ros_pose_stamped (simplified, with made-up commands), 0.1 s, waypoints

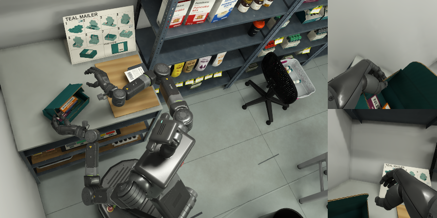R 561 -154 1087, 73 15 -67, 61 -58 53, 39, tips 15 20 124, 21 74 125, 4 73 126, -12 74 122, -27 76 109. L 577 80 974, 90 -38 -21, -39 -92 0, 0, tips 16 -40 124, 20 -54 125, 4 -53 125, -13 -56 120, -27 -50 109. Base. Camera 29 537 2620, 6 -46 -88, -82 -53 22
right_pose: {position: {x: 0.5611, y: -0.1536, z: 1.0867}, orientation: {x: 0.800, y: 0.442, z: 0.388, w: 0.119}}
right_gripper: {position: 0.0390}
right_thumb: {thumb_x: 0.0149, thumb_y: 0.0196, thumb_z: 0.1244}
right_index: {index_x: 0.0208, index_y: 0.0736, index_z: 0.1252}
right_middle: {middle_x: 0.0036, middle_y: 0.0735, middle_z: 0.1256}
right_ring: {ring_x: -0.0123, ring_y: 0.0743, ring_z: 0.1217}
right_little: {little_x: -0.0272, little_y: 0.0764, little_z: 0.1088}
left_pose: {position: {x: 0.5773, y: 0.0795, z: 0.9739}, orientation: {x: 0.761, y: -0.155, z: 0.618, w: 0.125}}
left_gripper: {position: 0.0000}
left_thumb: {thumb_x: 0.0163, thumb_y: -0.0396, thumb_z: 0.1240}
left_index: {index_x: 0.0205, index_y: -0.0535, index_z: 0.1248}
left_middle: {middle_x: 0.0041, middle_y: -0.0534, middle_z: 0.1246}
left_ring: {ring_x: -0.0126, ring_y: -0.0560, ring_z: 0.1202}
left_little: {little_x: -0.0269, little_y: -0.0505, little_z: 0.1092}
base: {forward: 0.0000, left: 0.0000, turn_left: 0.000}

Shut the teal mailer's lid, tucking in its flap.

right_pose: {position: {x: 0.5706, y: -0.1294, z: 1.1156}, orientation: {x: 0.791, y: 0.529, z: 0.271, w: 0.146}}
right_gripper: {position: 0.0396}
right_thumb: {thumb_x: 0.0155, thumb_y: 0.0199, thumb_z: 0.1242}
right_index: {index_x: 0.0210, index_y: 0.0744, index_z: 0.1253}
right_middle: {middle_x: 0.0036, middle_y: 0.0737, middle_z: 0.1257}
right_ring: {ring_x: -0.0122, ring_y: 0.0736, ring_z: 0.1218}
left_pose: {position: {x: 0.5777, y: 0.0780, z: 0.9711}, orientation: {x: 0.763, y: -0.155, z: 0.615, w: 0.129}}
left_thumb: {thumb_x: 0.0192, thumb_y: -0.0576, thumb_z: 0.1169}
left_index: {index_x: 0.0199, index_y: -0.0426, index_z: 0.1201}
left_middle: {middle_x: 0.0046, middle_y: -0.0442, middle_z: 0.1211}
left_ring: {ring_x: -0.0126, ring_y: -0.0559, ring_z: 0.1202}
left_little: {little_x: -0.0287, little_y: -0.0511, little_z: 0.1095}
base: {forward: 0.0001, left: -0.0001, turn_left: -0.001}
